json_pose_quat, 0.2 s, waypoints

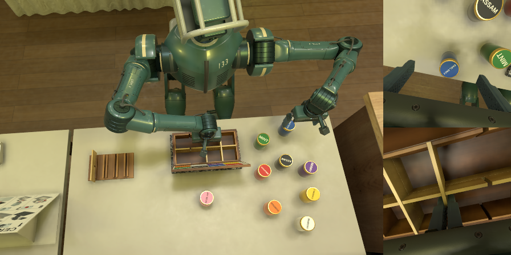R 332 -10 823, -1 0 -100, 0 -100 0, 4. L 308 359 918, 0 0 -100, 0 -100 0, 110. Base. Camera 682 -86 1929, -36 2 -93, 7 100 0
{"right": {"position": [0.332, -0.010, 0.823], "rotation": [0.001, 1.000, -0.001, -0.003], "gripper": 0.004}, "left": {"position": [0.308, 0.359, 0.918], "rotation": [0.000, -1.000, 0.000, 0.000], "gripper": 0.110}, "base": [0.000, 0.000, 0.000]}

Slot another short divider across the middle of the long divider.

{"right": {"position": [0.332, -0.010, 0.822], "rotation": [0.001, 1.000, -0.001, -0.002], "gripper": 0.000}}
